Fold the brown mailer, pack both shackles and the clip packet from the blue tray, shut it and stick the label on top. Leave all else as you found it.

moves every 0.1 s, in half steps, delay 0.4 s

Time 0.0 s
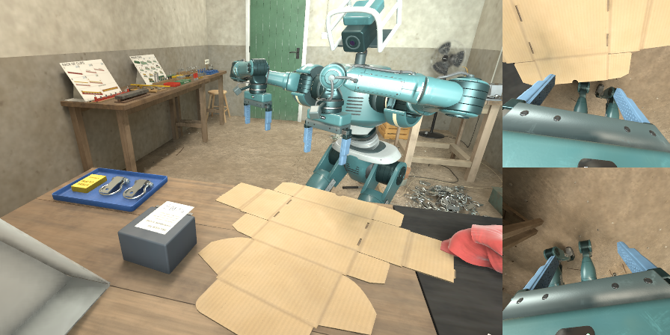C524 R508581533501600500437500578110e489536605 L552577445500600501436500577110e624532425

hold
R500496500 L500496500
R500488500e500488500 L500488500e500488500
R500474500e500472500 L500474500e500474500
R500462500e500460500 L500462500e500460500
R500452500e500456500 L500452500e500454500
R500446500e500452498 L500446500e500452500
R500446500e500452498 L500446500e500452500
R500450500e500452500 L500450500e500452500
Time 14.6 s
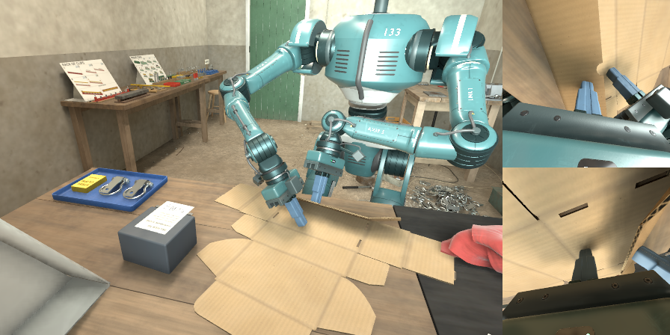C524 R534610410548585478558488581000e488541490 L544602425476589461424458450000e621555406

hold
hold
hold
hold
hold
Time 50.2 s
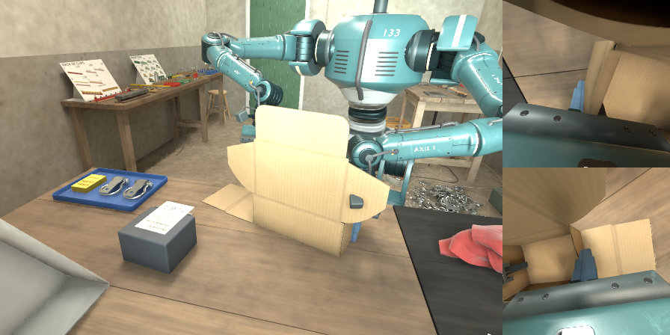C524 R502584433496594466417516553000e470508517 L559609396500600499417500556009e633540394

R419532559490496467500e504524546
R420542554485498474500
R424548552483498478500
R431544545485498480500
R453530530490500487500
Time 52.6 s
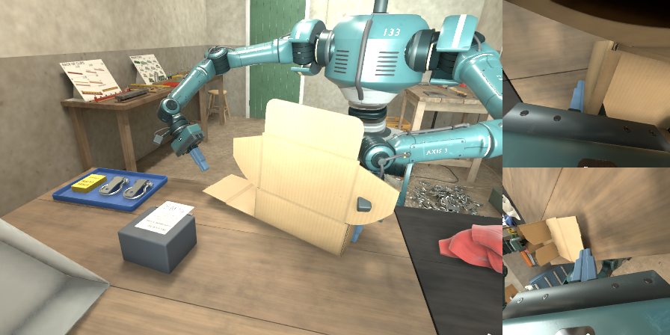C524 R469595460555574462439567542000e471520539 L560609396488599507418486555009e640541394

R531512478
R533508478
R533498478e499496490
R531482478500500500514e497486492 L500502500500498496500
R528456480 L500502500492498487500
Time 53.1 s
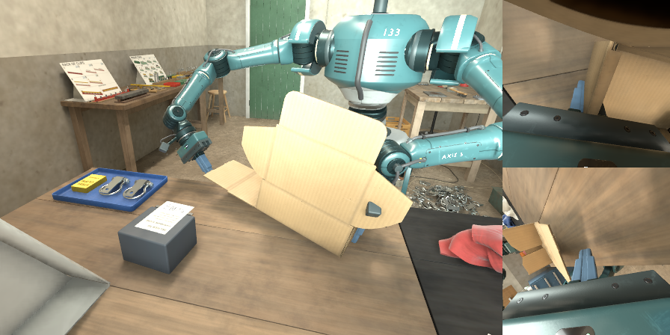C524 R475599455555574462439567542000e471522536 L560609396482598512419478555009e644541394

R526436483500500500528 L500502500487500479500
R537428477502500502500 L500502500487500477500
R548430468502500502526 L498502500488500481500
R561438458502500504500 L500502500490500485500
R571450453505500505522 L500502500495500491500
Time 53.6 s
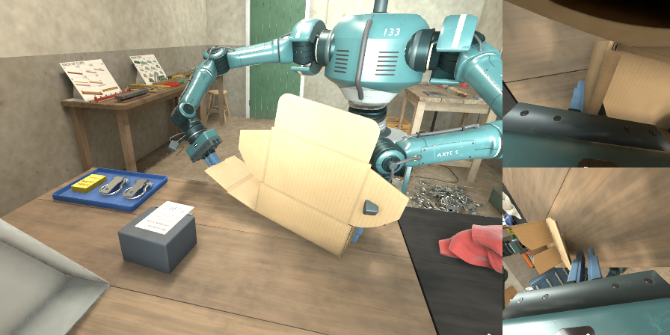C524 R483592450555574462439567542016e470519536 L560609396489599507418487555009e640540393

R578466448507498509500e496474450
R582482445507498511519e498472434
R578506446507500511500 L500500500500500498500
R571526453509500511517
R554544465510500513500
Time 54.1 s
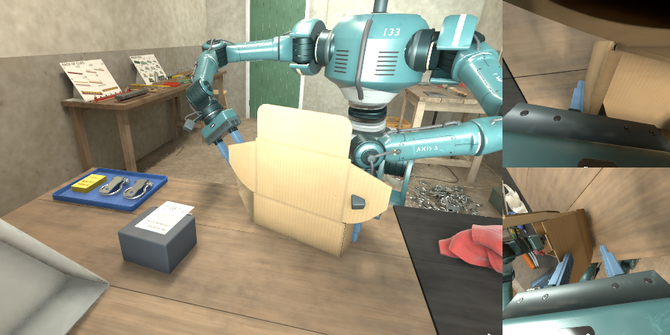C524 R498578439551579465435562545056e469513530 L560609396499600500417499556009e634539394

R539552475510500515500
R526552483515500520496
R519546488519500526486
R513534490522500531500
R511528493522500533490e534470419
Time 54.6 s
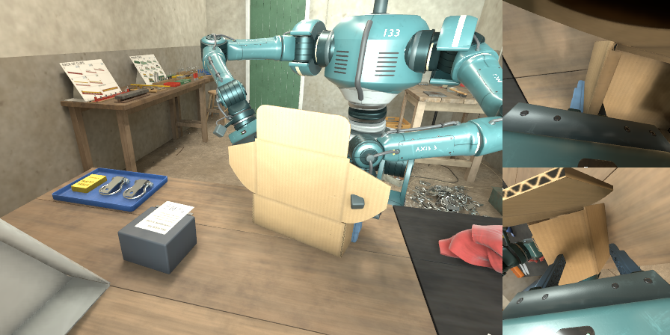C524 R514585428541587472428550549082e471511511 L560609396499600499417500556009e634539393

R511528495524500533500
R509532495522500533500
R506538497520500528500
R502540498515500522496
R500544500
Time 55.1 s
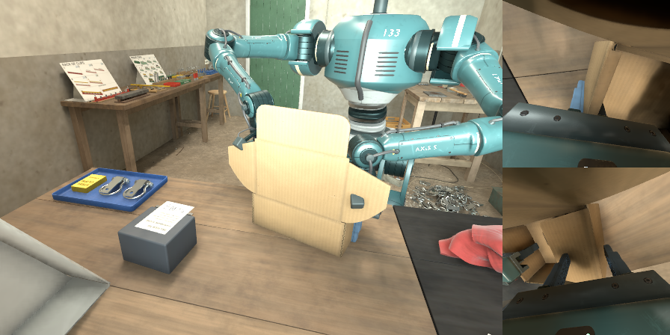C524 R518594426516598489419519555063e479505491 L560609396499600499417500556009e634539394

R500544500502500504484
R496542502
R497536504500500500473
R493526507 L497500504
R493520507498500498462e497506504
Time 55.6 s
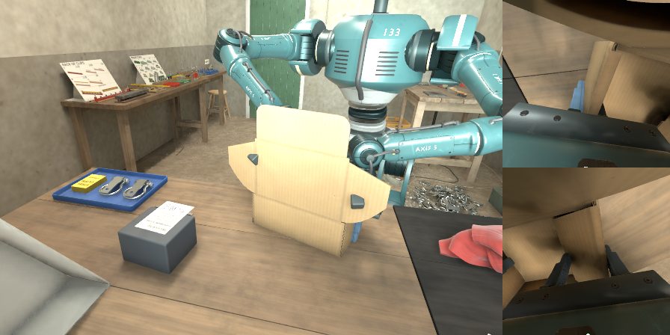C524 R518603426500600500418500557053e486508481 L560609396500600499417500556009e634539394

R491516507e495504507
R485516512e495504507
R483516512
R484516514
R487516512504500503500
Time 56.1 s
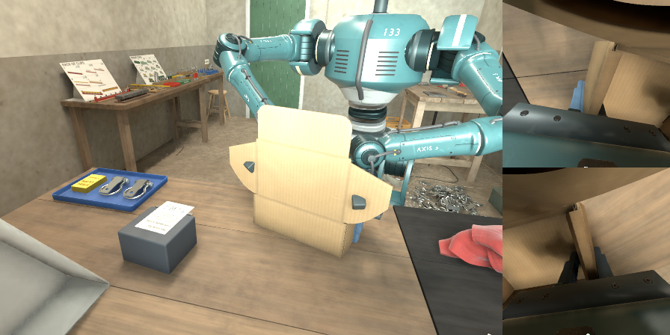C524 R516607427500600499418501557028e485510482 L560609396500600499417500555009e634539394

hold
hold
hold
R498526502500500498497
R498538502
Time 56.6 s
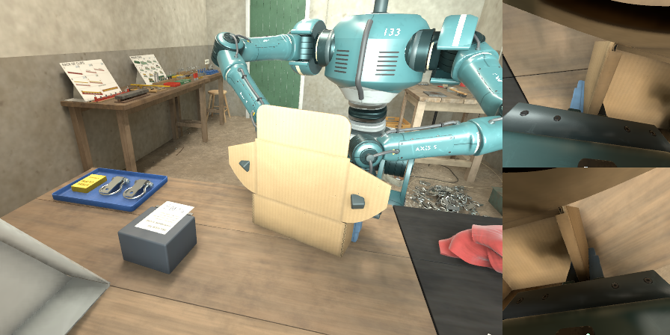C524 R513607429500600499417500556009e484510483 L560609396500600500417500555009e634539394

R498548502
R498552502502502498506
R500542504
hold
hold
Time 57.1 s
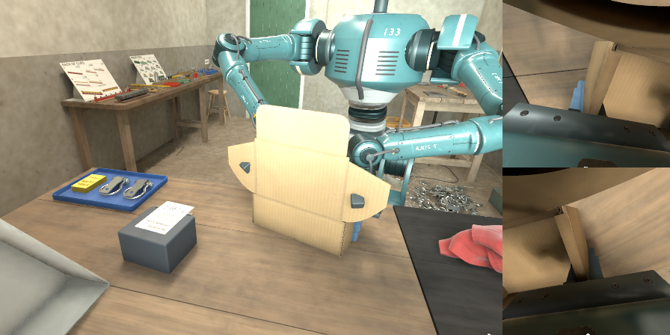C524 R513610429499600499417500556009e484511483 L560609396500600500417500555009e634539394

hold
R500520504500500498517 L498504500500502500517
R500506504
R499502504
R499496504 L500496500
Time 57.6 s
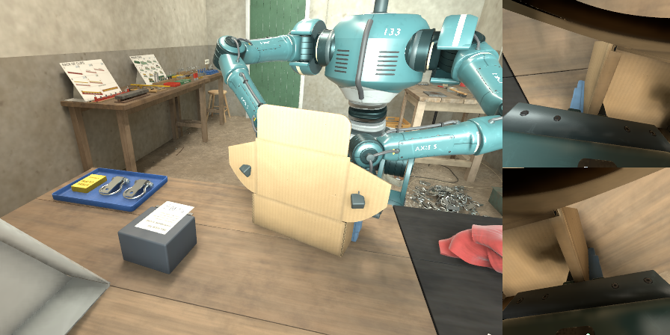C524 R513610429499600500417499556009e485512482 L560609396500600500417500555009e633539394

R499458504e491468509 L500460500
R500414502e488442518 L500418500e503480492
R502384500e487430524 L498390498500500500500e504452481
R497390504500500500540e488436530 L503392496502504500518
R469414522502500500540 L509398479500520500500
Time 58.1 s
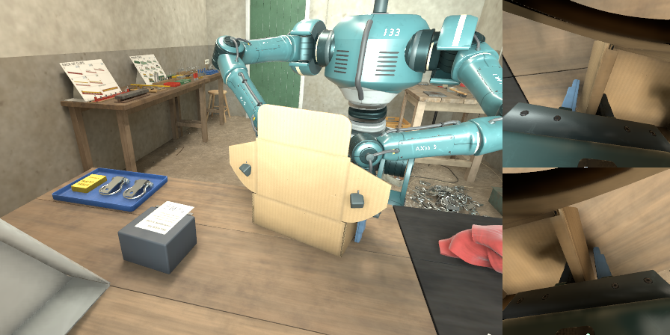C524 R513608429499600500417499556026e484510484 L560606397500600500417500556026e634538393

R441444546502500500540 L523412461500542498500
R421474562500500500533 L535426439500564498500
R412492568e465498589 L541438424500580498500
R408502566e471498590 L546446418500586498500
R405506564e477506588 L546446416500588498500
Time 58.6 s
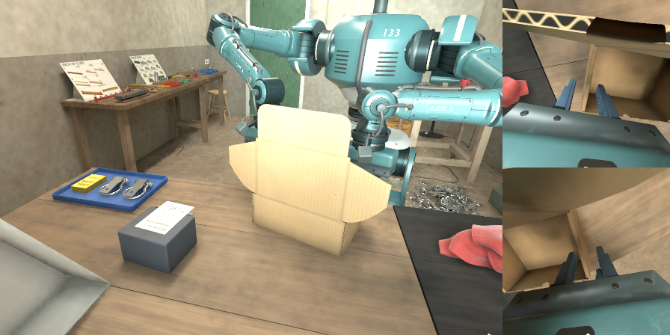C524 R507583434499600500417500556047e478496495 L562580393500600500427500568044e637526389

R405510562502498500500e479528589 L546446418500588498500
R403514561502496500500 L546444418500590498500
R400520557500494502500 L546444418500590500500
R400522553500494502500 L545448422500582500500
R402524551500492502500 L528468450500554500500
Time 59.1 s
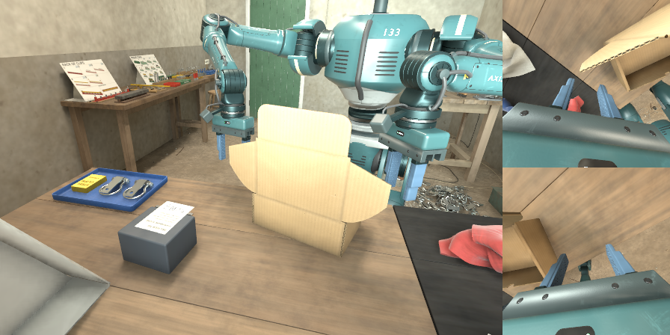C524 R484583451500600500417500556071e471498518 L573564372500600500492500600044e647516387

R400526551500492500500e500512534 L510488483
R399526549500492502500 L500500498498504498500
R399526549500492502500
R405526546500492502500
R414522541500494502500
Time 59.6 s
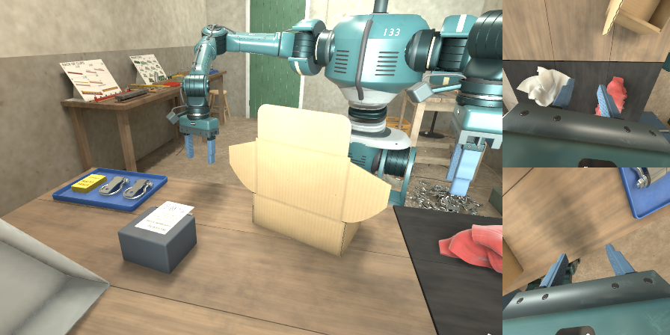C524 R458589465500600500414500550071e470503532 L582554357499600501547500588044e650511387

R443514527500496502500
R471506514
hold
R498502502
hold
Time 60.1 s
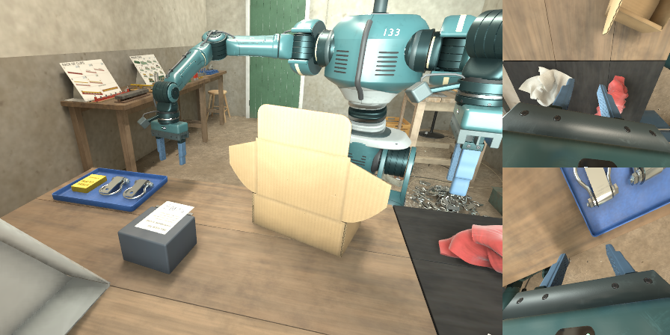C524 R436595476500600500411500545071e469507535 L582554357500600500546500589044e650511387

hold
hold
B499496503
B499490509
B499483516
B499477522
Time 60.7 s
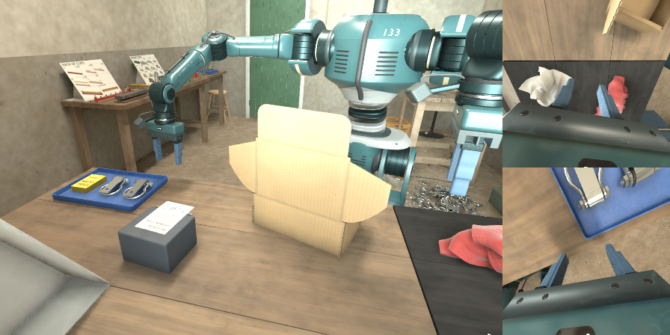C524 R435595476499600500411499545071e469508535 L582554357500600500546500589044e650511387

B499471527
B499467531
B499465534
B500465534
B500465534
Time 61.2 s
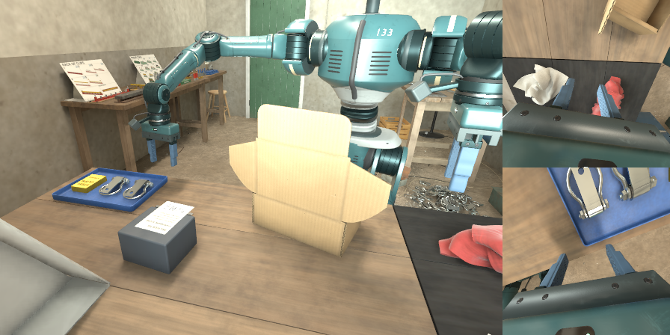C524 R430595472499600500408499540071e461508532 L583554361500600500541500591044e649511396

L500500500 B499467531
B499471528
B499476523
B499482518
B499489511
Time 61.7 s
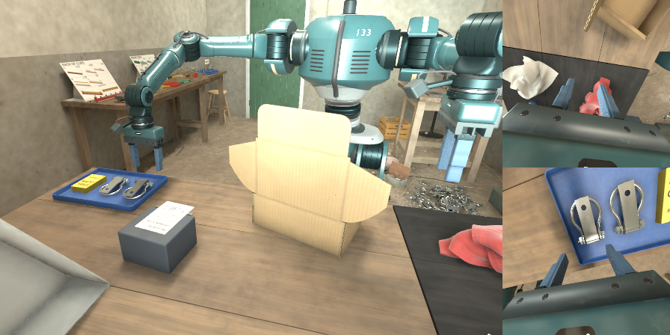C524 R420595461499600500404499528071e443508525 L586554370500600500530500596044e647511413

hold
hold
R500504498500500500494 B500500500
R496526497
R491550495500498498500
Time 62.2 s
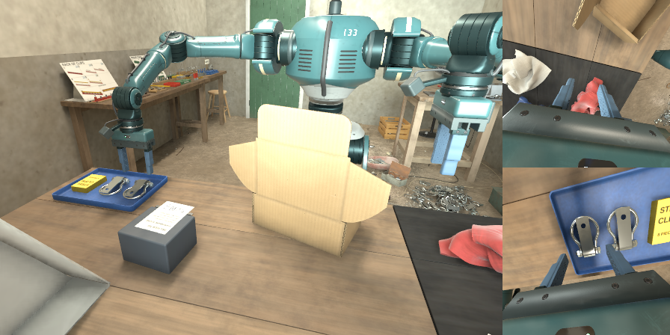C524 R416595457500600500403500523071e436508521 L587554375500600499524500597044e646511420

R493560495
R498556496
R500544498
R500532500
R502518500
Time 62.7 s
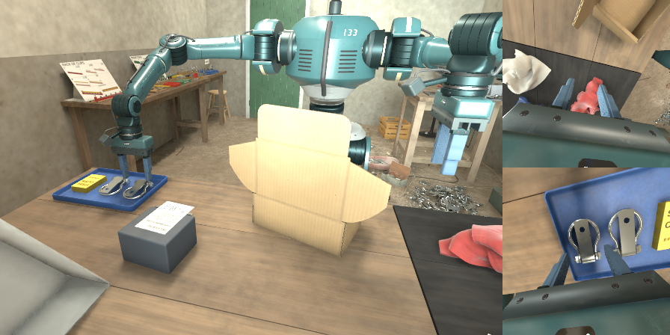C524 R415603456501600500402500522065e437512518 L587554375500600500524500597044e646511420

hold
R500500500
R500500500500500500460
R498500500500500500460
R500500500500500500460
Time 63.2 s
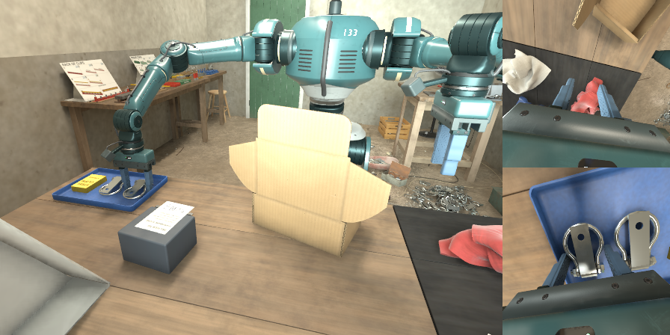C524 R416610456500600500402500522065e438515515 L587554375500600500524500597044e646511420

R500500500500500500490
R500500500500500500490
R500500500500500500490
R500500500500500500490
hold
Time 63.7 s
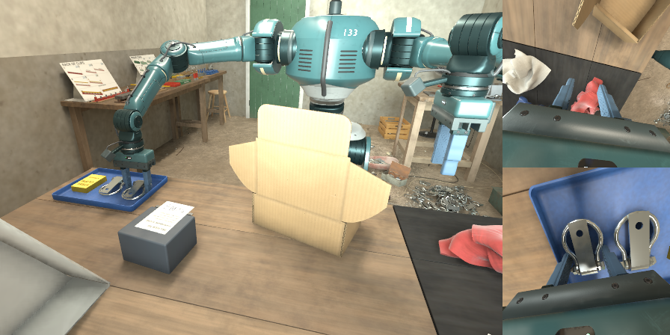C524 R415610456500600500402500522055e438515515 L587554375500600500524500597044e646511420

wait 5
R502500500
hold
hold
R500500498
hold
R500494500
R502462500
R504428501e491462525
R524412499500504500500e492454531
R546418500500506500500e494462533
R576438498500512500500e496470531
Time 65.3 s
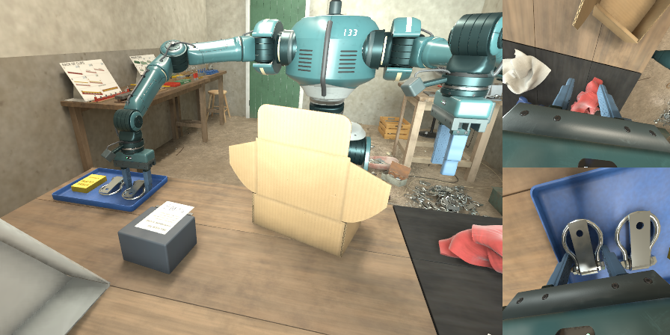C524 R416608456500600500402500522055e437514516 L587554375500600500524500597044e646511420

R599462500502516498500e498480518
R611474498502518498500
R613478498500520498500
R613480498500520498500
R613480498500518498500
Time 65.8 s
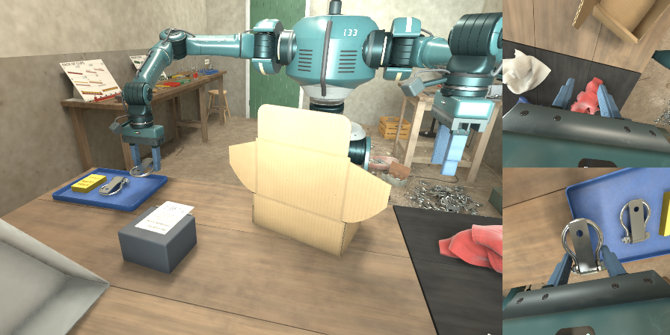C524 R430590455500600500405500530055e436505524 L587554375500600500524500597044e646511420

R612480496500518498500e506484469
R612480496502518498500e509482459
R611482488502520498500e515484442
R610486480500518500500e520488431
R609488468500512500500e526488420
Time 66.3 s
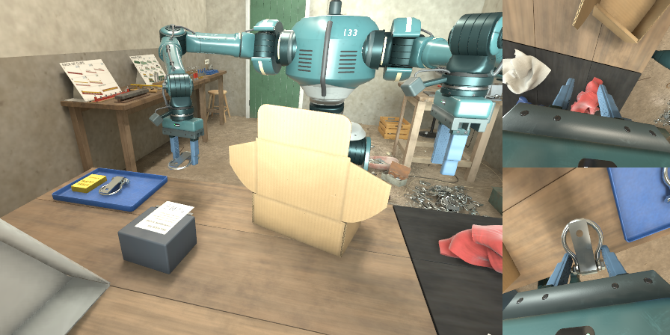C524 R459585455500600500411500545055e436502521 L587554375500600500524500597044e646511420

R606490462e535492411
R601494451e543494408
R598496445500500498500e551496409
R595498440e563500407
R595498438e568504413
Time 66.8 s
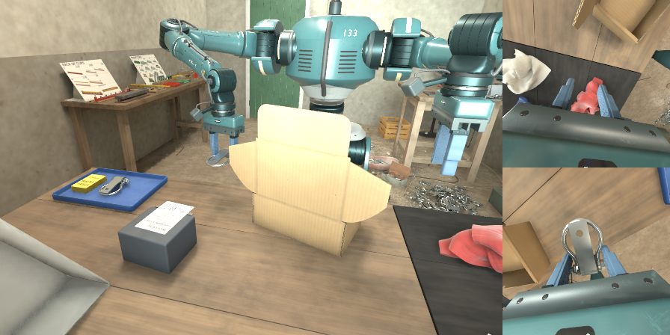C524 R487582448499600500417499556055e443499502 L587554375500600500524500597044e646511420

R595498438e571504421
R593498438e574508428
R593498438e582510431
R593498436e585510439
R593498436
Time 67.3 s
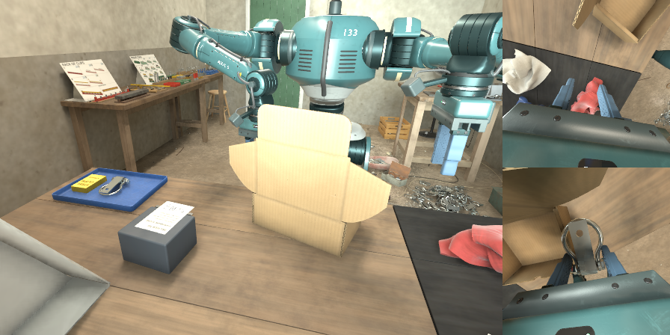C524 R512581433500600501417499556055e459499478 L587554375500600500524500597044e646511420

R591504438
R582524445
R567548453
R540570469
R516582484e537550491
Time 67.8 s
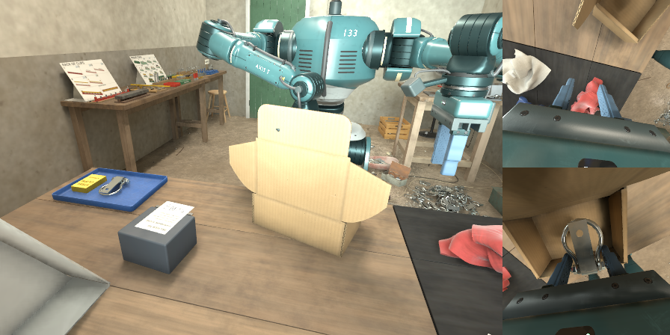C524 R536582416500600501417499556055e482503463 L587554375500600500524500597044e646511420

R501590496e522546499
R498586498
R498568500
R498546498500500500513
R498522498
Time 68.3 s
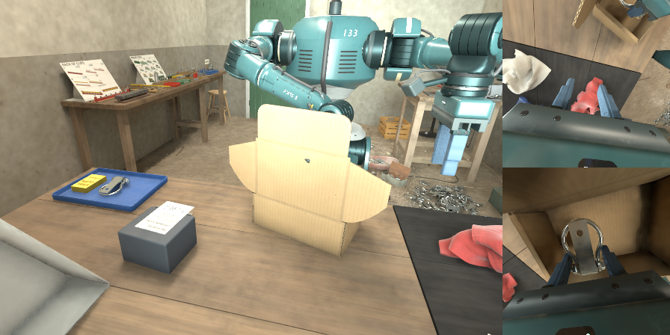C524 R546600410500600500417500556055e497516458 L587554375500600500524500597044e646511420

hold
hold
hold
hold
R500454502
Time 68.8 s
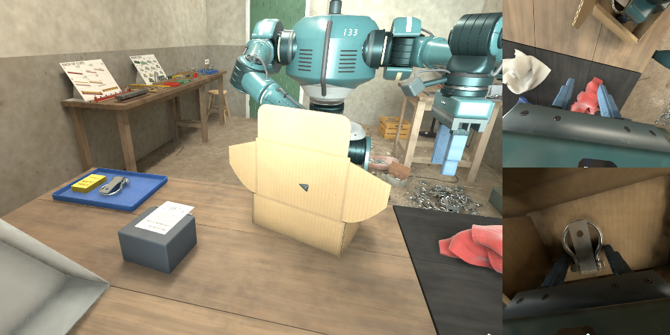C524 R546610410500600501417500556068e499523459 L587554375500600500524500597044e646511420

R500406502
R496380502e469424498
R489388509500500500510e464426502
R461414527e440436518
R433442545e417448531
R413474559e403468542
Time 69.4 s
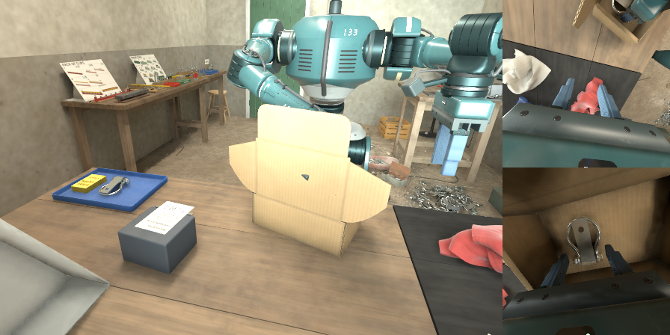C524 R546598410500600500417500556068e495514458 L587554375500600500524500597044e646511420

R405492562e402480551
R401504565e405486558
R399504565e409486566
R399504565e416486571
R401504565
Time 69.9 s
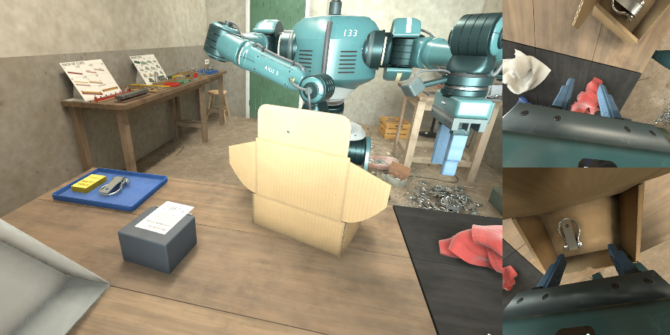C524 R532581419500600499417500556078e474502467 L587554375500600500524500597044e646511420

R401502565
R401502565
R399502561
R396504555e449500593
R393504548500498502500e457500594
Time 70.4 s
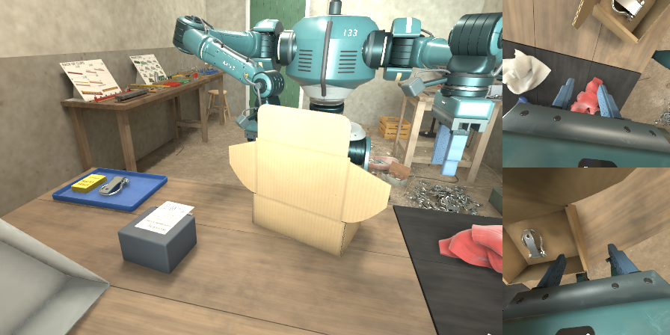C524 R506582436500600500417501556078e452499486 L587554375500600500524500597044e646511420

R392506540498494502500e467504589
R389508532498490502500
R384506523496486502500
R383508517496486502500
R383508513497486504500
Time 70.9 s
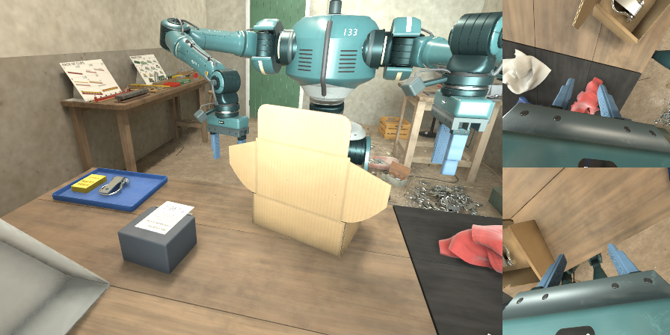C524 R479583451500600499417500555078e439500511 L587554375500600500524500597044e646511420

R382508511497486504500
R382508511496486502500e498504531
R384508510496486502500
R384508508495484505500
R382508511497484504500
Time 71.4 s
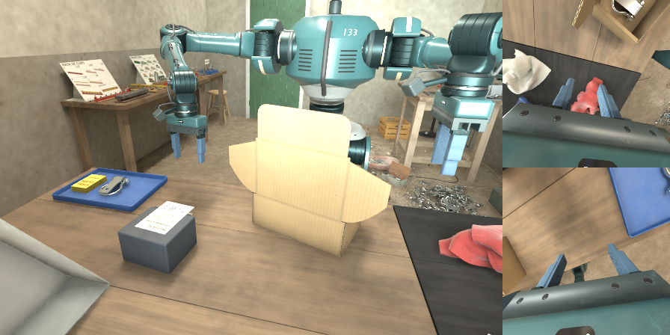C524 R450585456499600496411501545078e435504528 L587554375500600500524500597044e646511420

R382508509496486502500
R384508508496486502500
R388512510497486504500e501510476
R410528507497488504500e502512468
R438542504496492502500e504518465
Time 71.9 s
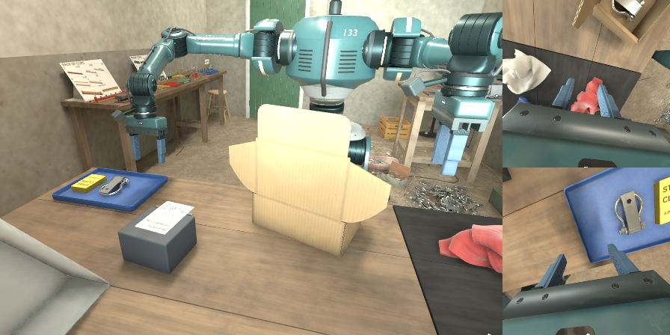C524 R419587459498600493405501532078e435506531 L587554375500600500524500597044e646511420

R468538502
R486520500
hold
R498500500
hold
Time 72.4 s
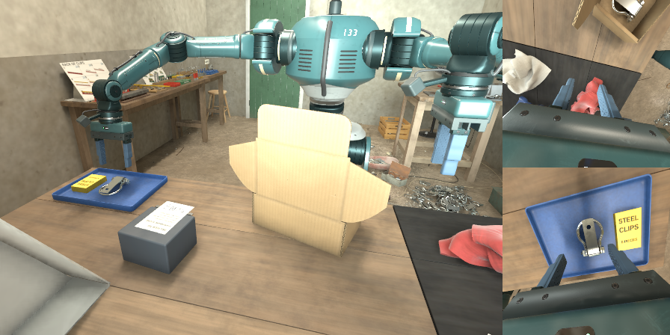C524 R397594461498599490403501523078e436510524 L587554375500600500524500597044e646511420

hold
R500524500
R502548500500498500500
R502562500
R500556500
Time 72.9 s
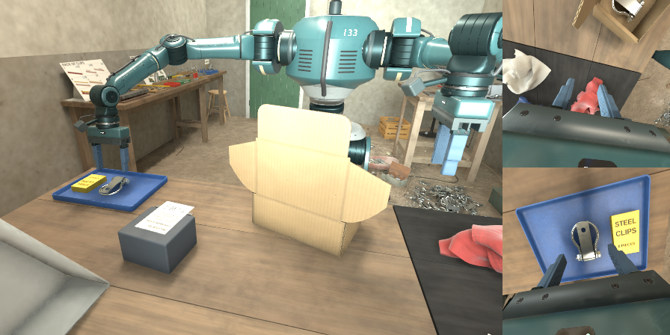C524 R396595461498599490403500523078e436510523 L587554375500600500524500597044e646511420

R500546500
R500534500
R500520500
hold
hold
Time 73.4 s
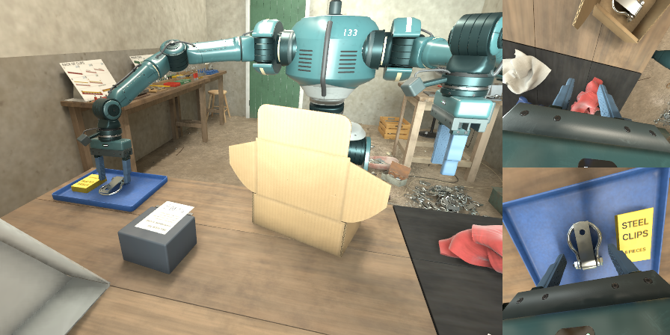C524 R396607461498599490402501522078e437517519 L587554375500600500524500597044e646511420

R500502502500500500460
R500502502500500500460
R500502500500500500460
R500502500500500500460
R500502500500500500460
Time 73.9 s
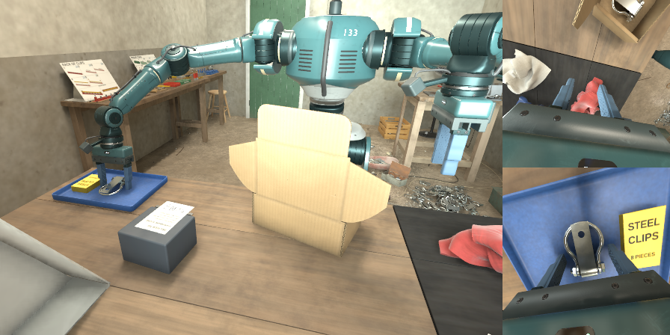C524 R396610461498599490402500522078e437518518 L587554375500600500524500597044e646511420

R500502500500500500490
R500502500500500500490
R500502500500500500490
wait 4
R502464500
R506428499e492454529
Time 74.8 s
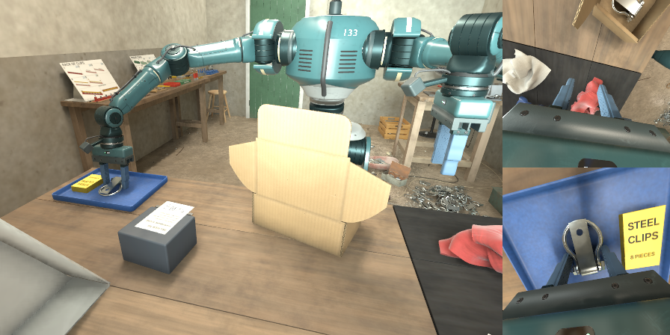C524 R396610461498599490402500522055e437518518 L587554375500600500524500597044e646511420

R524408499500504500500
R550418498500506500500
R578442494500510500500
R598464492500512498500
R610480492502514498500
R614484492500514498500
